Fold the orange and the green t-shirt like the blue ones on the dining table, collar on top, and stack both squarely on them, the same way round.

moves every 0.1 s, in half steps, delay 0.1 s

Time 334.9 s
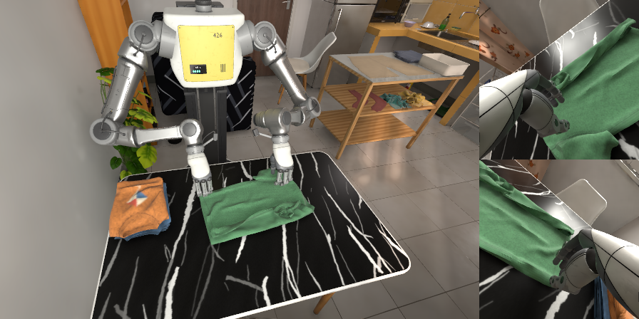C542 R472667394500600500531500405022t515532634i525570635m506570635r488570631e377630431 L541660403496599512469487594036t514476635i525423636m506423636r489423632e584632493

L519490433510500503500
L519498433510500503500e494472438
L520504431510500503500e491470438
L520508431512500505500
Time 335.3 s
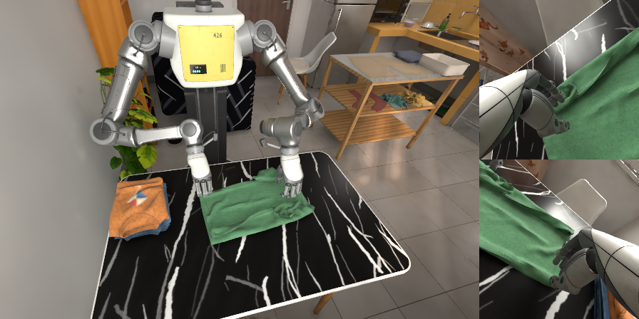C542 R472667394500600500531500405022t515532634i525570635m506570635r488570631e377630431 L545659389493598521469478593036t514476635i525423636m506423636r489423632e583627479

L520508431512500505500
L519512436512500505500
L514526445509500502500
L510536459504498501500
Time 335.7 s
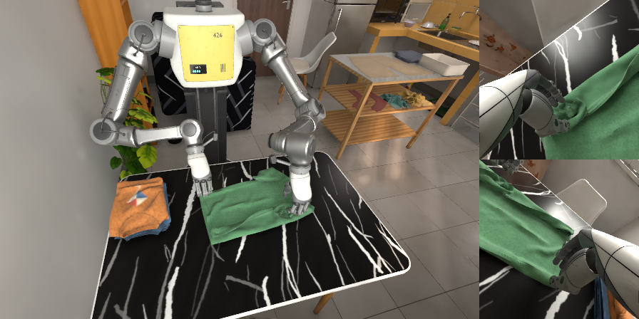C542 R472667394500600500531500405022t515532634i525570635m506570635r488570631e377630431 L549662374489594532471467590036t514476635i525423636m506423636r489423632e579621465

L506526479
hold
hold
hold
